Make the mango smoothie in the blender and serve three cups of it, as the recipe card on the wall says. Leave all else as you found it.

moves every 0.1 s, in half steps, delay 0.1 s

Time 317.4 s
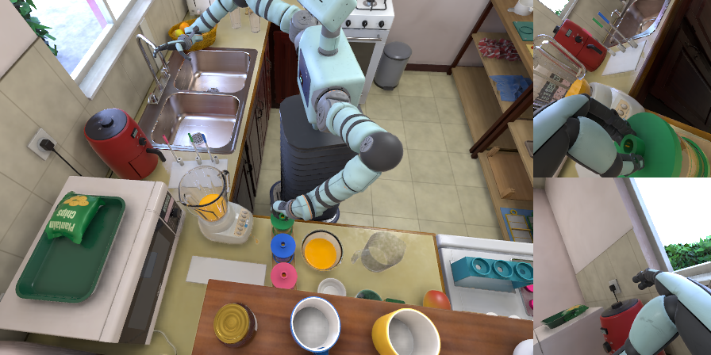C559 R390688517513519403408465481080t513469589i518610590m503610591e468654572 L502739355497600493587500451016t512482605i520453606m505454605e559633347

L502520501
L502514501
L504514502t503481495i498510496m500506497
L503516499t503481495m500507496
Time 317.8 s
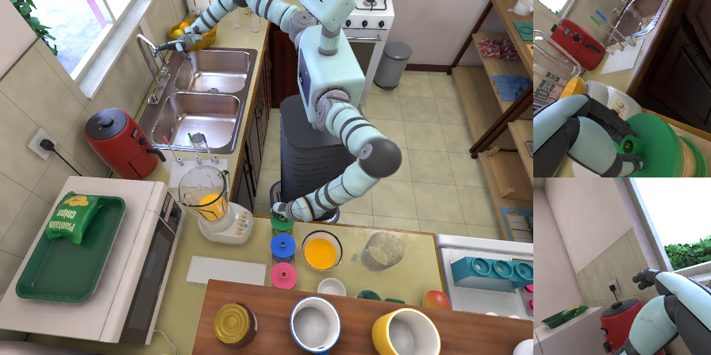C559 R390688517513519403408465481080t513469589i518610590m503610591e468654572 L501743356496600493587500451016t511483605i519454605m505455605e559636345

hold
hold
hold
hold
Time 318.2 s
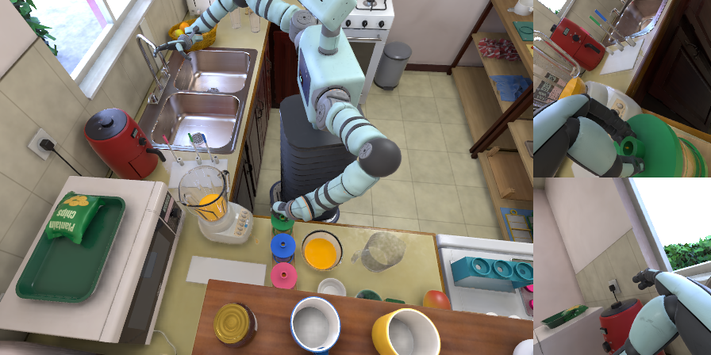C559 R390688518513519403408465481080t513469589i518610590m503610591e468654572 L501743356496600493587500451016t511484604i519455605m506456604e559637345

hold
hold
hold
hold
